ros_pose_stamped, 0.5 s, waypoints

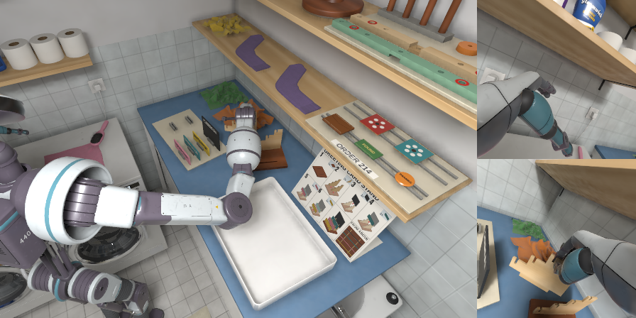R 808 -522 214, 29 3 -96, 95 3 30, 0, tips 26 68 144, 30 87 156, 6 85 154. L 501 545 292, 83 -42 -37, -54 -75 -37, 119, tips 21 14 152, 30 -130 154, 6 -130 154. Base. Camera -378 -734 1201, 67 14 -72, 20 -98 0
right_pose: {position: {x: 0.8075, y: -0.5217, z: 0.2141}, orientation: {x: 0.687, y: 0.711, z: 0.116, w: 0.095}}
right_gripper: {position: 0.0000}
right_thumb: {thumb_x: 0.0256, thumb_y: 0.0682, thumb_z: 0.1445}
right_index: {index_x: 0.0297, index_y: 0.0869, index_z: 0.1556}
right_middle: {middle_x: 0.0059, middle_y: 0.0851, middle_z: 0.1543}
left_pose: {position: {x: 0.5009, y: 0.5449, z: 0.2919}, orientation: {x: 0.750, y: -0.351, z: 0.560, w: 0.016}}
left_gripper: {position: 0.1190}
left_thumb: {thumb_x: 0.0214, thumb_y: 0.0135, thumb_z: 0.1519}
left_index: {index_x: 0.0299, index_y: -0.1296, index_z: 0.1536}
left_middle: {middle_x: 0.0058, middle_y: -0.1301, middle_z: 0.1545}
base: {forward: 0.0000, left: 0.0000, turn_left: 0.000}

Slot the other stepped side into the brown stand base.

right_pose: {position: {x: 0.7347, y: -0.6735, z: 0.1742}, orientation: {x: 0.561, y: 0.805, z: 0.175, w: 0.075}}
right_thumb: {thumb_x: 0.0297, thumb_y: 0.0835, thumb_z: 0.1350}
right_index: {index_x: 0.0292, index_y: 0.0738, index_z: 0.1527}
right_middle: {middle_x: 0.0060, middle_y: 0.0799, middle_z: 0.1527}
left_pose: {position: {x: 0.5011, y: 0.5451, z: 0.2918}, orientation: {x: 0.750, y: -0.351, z: 0.560, w: 0.015}}
left_thumb: {thumb_x: 0.0213, thumb_y: 0.0135, thumb_z: 0.1519}
left_index: {index_x: 0.0299, index_y: -0.1295, index_z: 0.1536}
